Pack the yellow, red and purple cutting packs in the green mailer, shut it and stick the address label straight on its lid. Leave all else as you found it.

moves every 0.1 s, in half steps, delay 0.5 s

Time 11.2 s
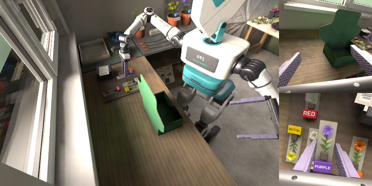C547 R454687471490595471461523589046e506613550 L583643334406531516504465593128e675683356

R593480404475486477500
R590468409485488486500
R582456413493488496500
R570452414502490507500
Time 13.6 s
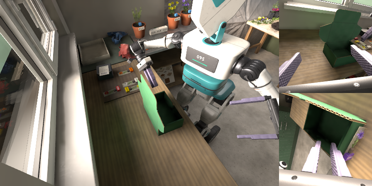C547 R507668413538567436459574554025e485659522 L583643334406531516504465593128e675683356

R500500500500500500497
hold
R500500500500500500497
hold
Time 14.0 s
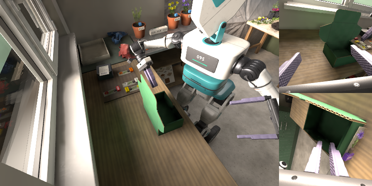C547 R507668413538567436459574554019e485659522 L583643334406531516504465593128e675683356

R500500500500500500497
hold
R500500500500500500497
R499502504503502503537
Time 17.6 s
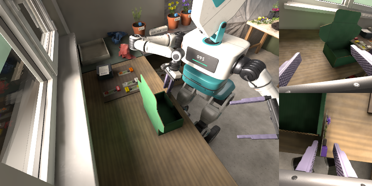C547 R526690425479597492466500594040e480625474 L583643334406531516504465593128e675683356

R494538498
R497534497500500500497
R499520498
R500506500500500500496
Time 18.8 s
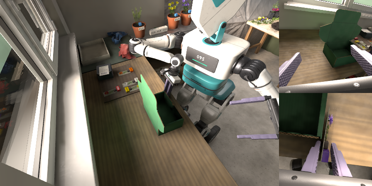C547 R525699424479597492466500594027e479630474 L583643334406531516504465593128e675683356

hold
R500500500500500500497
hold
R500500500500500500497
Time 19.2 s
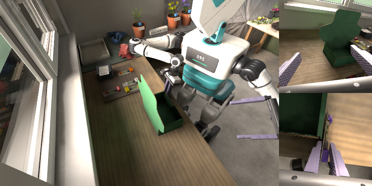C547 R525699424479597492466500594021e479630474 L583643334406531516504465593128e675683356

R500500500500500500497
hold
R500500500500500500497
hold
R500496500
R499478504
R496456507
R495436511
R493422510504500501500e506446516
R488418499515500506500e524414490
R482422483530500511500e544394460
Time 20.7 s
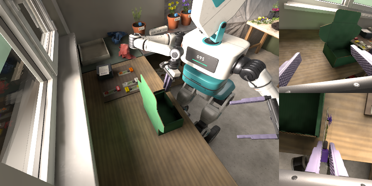C547 R524685426479597493466499594018e480622477 L582643334406531516504465593128e675683356

R479506448528498512500e576490420
R487508465518500509500e556498447
R492506483e530500473
hold
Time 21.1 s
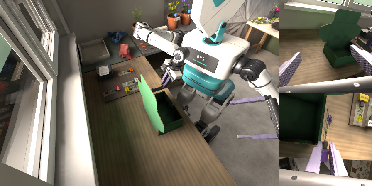C547 R519672417469593521467469589018e493601462 L582643334406531516504465593128e675683356

R498500499
hold
hold
hold
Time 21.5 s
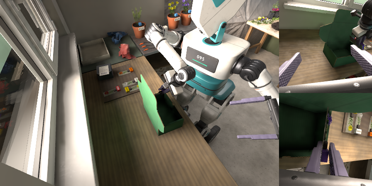C547 R514672406461582542471446579018e510598443 L583643334406531516504465593128e675683356

R500522500e506502493
R500548500e512504487
R498568499e507516481
R498576499500498500500
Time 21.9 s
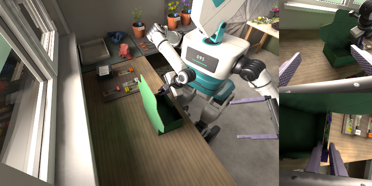C547 R514672405461582542471446579018e511597443 L583643334406531516504465593128e675683356

R498574499
R498562499500500500500e486544484
R495546496
R493532496501500498518
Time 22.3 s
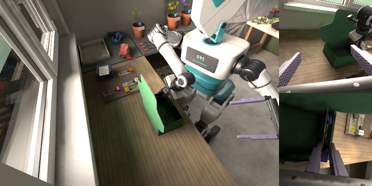C547 R514679405460582542472446579018e513598442 L583643334406531516504465593128e675683356

R496516499
hold
R500500500
hold
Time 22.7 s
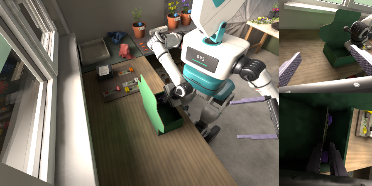C547 R513695405460581542471445578018e511606437 L583643334406531516504465593128e675683356

hold
hold
hold
R502502492
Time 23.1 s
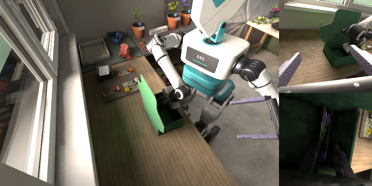C547 R512698404461582543471445578036e510609436 L583643334406531516504465593128e675683356

R507504483
R507504481
R507504481
R507502481
R507500481
R507500483
R506502485
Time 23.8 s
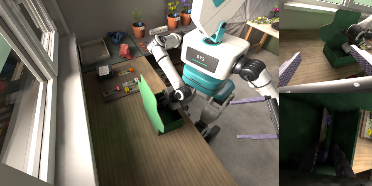C547 R513698402461582542471445578036e511610435 L582643334406531516504465593128e675683356

R503502490
hold
hold
hold
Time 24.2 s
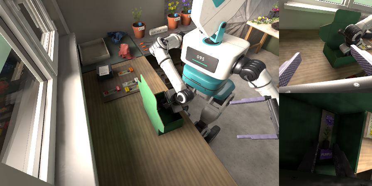C547 R515699398461582543471445578036e514612432 L583643334406531516504465593128e675683356

R500478500
R500454500
R500436500
R498426506498500499522
R491428533494500500500
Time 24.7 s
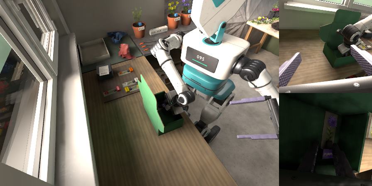C547 R515699396461582542471445578036e516613431 L583643334406531516504465593128e675683356

R481440561488498499500
R468456576486498498500
R457468579486500498500
R445476578487500496500
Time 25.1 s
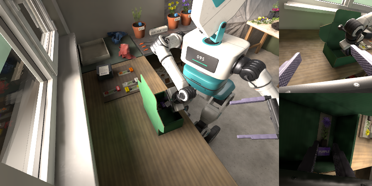C547 R515690396461582542471445578036e516608433 L583643334406531516504465593128e675683356

R438482574487498496500
R431486570487498496500e454490618
R424488564486498498500
R420492556486498498500
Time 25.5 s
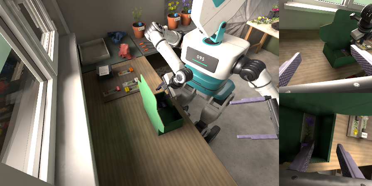C547 R511677407460585534469452582058e507595449 L583643334406531516504465593128e675683356

R415494551486498498500
R410496546486500498500
R410498541486500498500
R407500536486498498500e493538585
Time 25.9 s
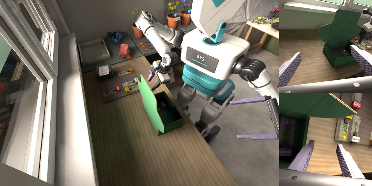C547 R498672424462590524467463587058e495591474 L583643334406531516504465593128e675683356

R406504532486498498500e496538574
R404508525486498498500e497540562
R403512521486498498500
R402516516485498500500
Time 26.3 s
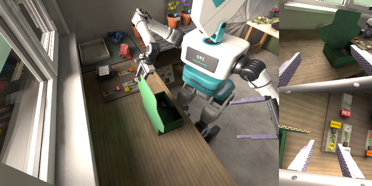C547 R479671435464593512465475590058e488597500 L583643334406531516504465593128e675683356

R406524511485498500500
R418536504486498498500
R437546497488498499500
R460544495
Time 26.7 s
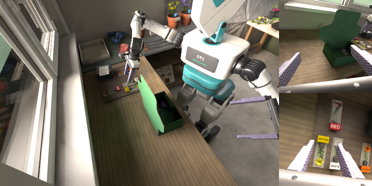C547 R458672443467594501463486592058e487606517 L583643334406531516504465593128e675683356

R479534492498500501500
R491518493
hold
hold
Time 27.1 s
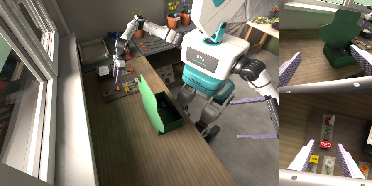C547 R438677445469594490462497592058e486614522 L583643334406531516504465593128e675683356

hold
R497516497
R491534495
R485546494
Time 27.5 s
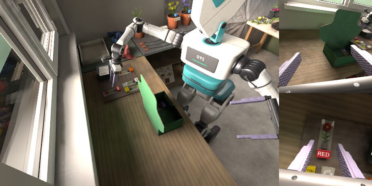C547 R432685444469594487461499592058e484617521 L583643334406531516504465593128e675683356

R483550493498500499500
R485544494
R489534495
R491528495
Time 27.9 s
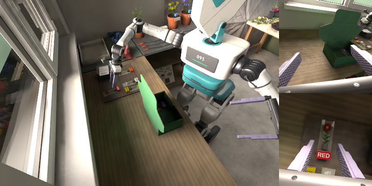C547 R431687444468594487461499592058e484617521 L583643334406531516504465593128e675683356

R492522498
R496514499
hold
hold
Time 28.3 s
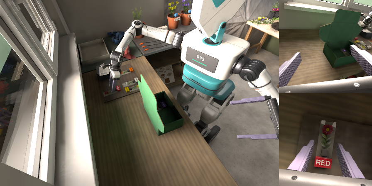C547 R427697443469594487461500592058e482621518 L582643334406531516504465593128e675683356

R500498500500500500497
hold
R500500500
hold
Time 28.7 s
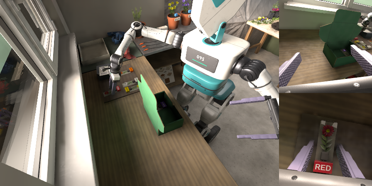C547 R426701442469594487461500592058e481622516 L583643334406531516504465593128e675683356

R500500500500500500497
hold
R500500500500500500497
hold
R500500500500500500497
hold
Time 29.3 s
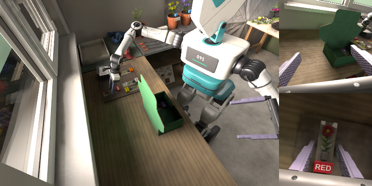C547 R426701442469594487461500592055e481622516 L583643334406531516504465593128e675683356

R500500500500500500497
hold
R500500500500500500497
R500500500500500500497
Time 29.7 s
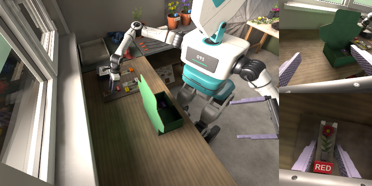C547 R426701442469594487461500592049e481622516 L583643334406531516504465593128e675683356

hold
R500500500500500500497
hold
R500496500
R500478500
R504456501
R531442507
R561440513
R581450514502502501500
R596462512
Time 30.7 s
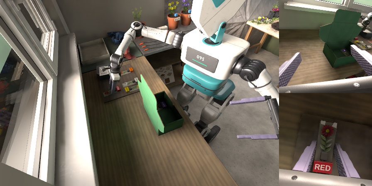C547 R426700442469594487461500592046e481622516 L582643334406531516504465593128e675683356

R604470506502502499500
R605474502
R605478494
R608480487e502474486
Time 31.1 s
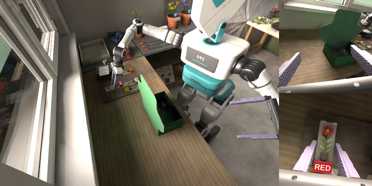C547 R435688444468594486461500592046e484619522 L583643334406531516504465593128e675683356

R606482478e499462473
R604486471501502496500
R602488462
R599488451
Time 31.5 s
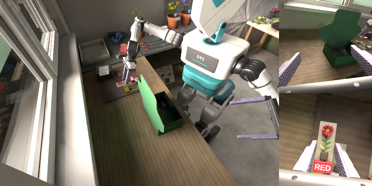C547 R458681445468594488463499593046e487618528 L583643334406531516504465593128e675683356

R593490441e502442405
R587494433501500498500
R579496425
R571498418
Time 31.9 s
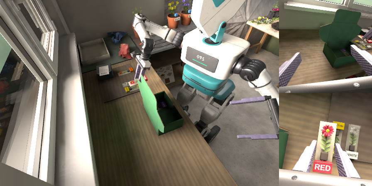C547 R481677439468594488463499593046e487611522 L582643334406531516504465593128e675683356

R562498411498502499500
R554500405e535480391
R543502400
R535504398
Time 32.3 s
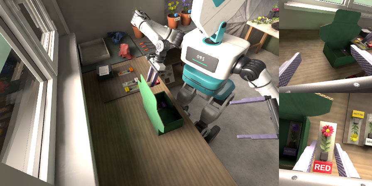C547 R501675426468594489464498593046e487599502 L583643334406531516504465593128e675683356

R527506395498500499500
R519506395
R509506401496500501500
R503506409
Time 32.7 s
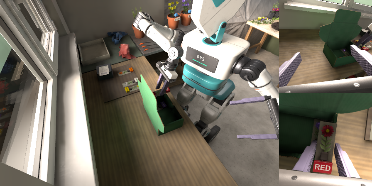C547 R514675406468594490465499594046e493593476 L583643334406531516504465593128e675683356

R497504431
R495502453498500501500
R496502476
R498500493
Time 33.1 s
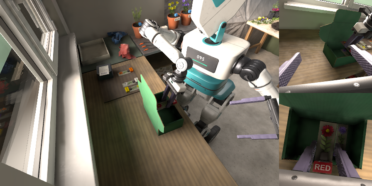C547 R519676383468594490465499594046e501596455 L583643334406531516504465593128e675683356

hold
hold
hold
hold
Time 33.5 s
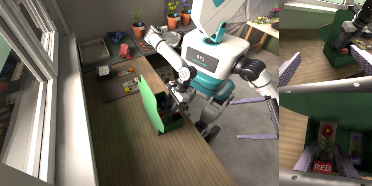C547 R520677370468594489466499594046e508600444 L583643334406531516504465593128e675683356

R498522499
R498546499
R498566499
R498576499
R498574499
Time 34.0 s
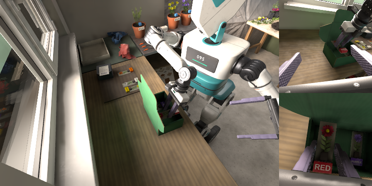C547 R519677370468594488466500594046e508600444 L583643334406531516504465593128e675683356

R498564499
R494548498
R492532498500500500506
R495514496e501504498
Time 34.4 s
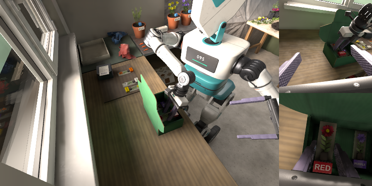C547 R519686369468594488466500594046e507604442 L583643334406531516504465593128e675683356

R498504499e502496501
hold
hold
hold
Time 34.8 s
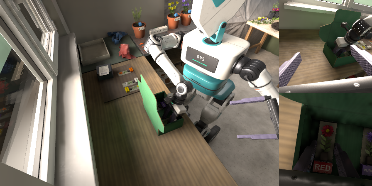C547 R518701369468594488466500594046e506611439 L583643334406531516504465593128e675683356

R500476500
R500450500
R499430502
R497420510500500500503
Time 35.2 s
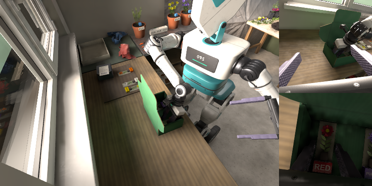C547 R517703369468594488466500594052e506612438 L583643334406531516504465593128e675683356

R482426541
R468440570
R461456587
R457468594
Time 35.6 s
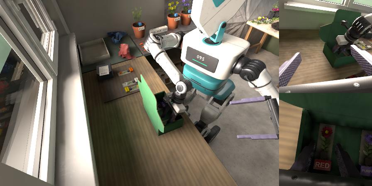C547 R518695369468594488466500594052e506609440 L583643334406531516504465593128e675683356

R454476597
R454482599e465484602
R451486601
R451490601
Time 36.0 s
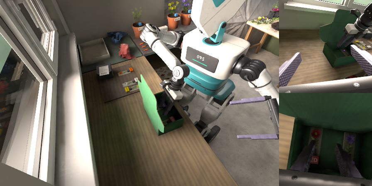C547 R513680380468594487466501594055e502600450 L583643334406531516504465593128e675683356

R451494601
R450496598
R448500598e491528614
R448504598e499536616
